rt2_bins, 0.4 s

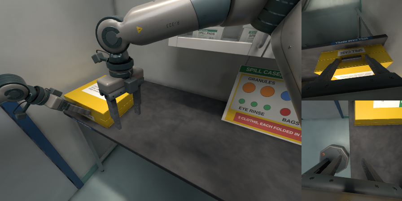R 454 66 178, 0 0 -100, 75 -66 0, 80. L 626 342 82, 53 -32 -78, 52 85 0, 105. Base. Head -2 36. Camera 142 -1 479, 81 -3 -59, -4 -100 0

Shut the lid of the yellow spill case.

0 128 128 128 128 128 128 71 124 131 139 128 128 126 41 128 128 128 128 128
